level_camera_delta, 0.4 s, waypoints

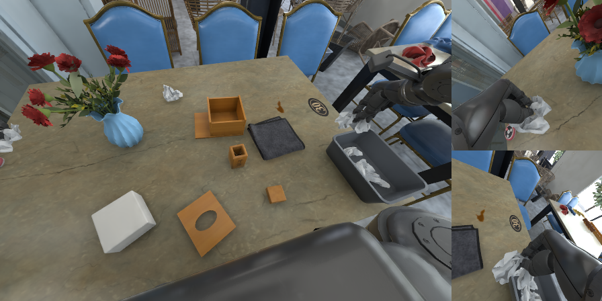R 391 304 305, -1 100 0, 47 0 88, 0, tips 16 39 124, 22 51 126, 3 45 125, -12 47 121, -28 88 110. L -551 322 233, -1 100 1, 24 1 -97, 0, tips 16 -40 125, 22 -53 126, 3 -47 126, -13 -47 122, -28 -49 109. Base. Camera 499, 4 86 51, 100 -4 0

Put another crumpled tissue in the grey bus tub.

R584559477500528499500t504535481i496478489m502491494r500500500l500500500 L549510404499517500500t505462479i497523489m502510494r500499500l500499500 B500501500
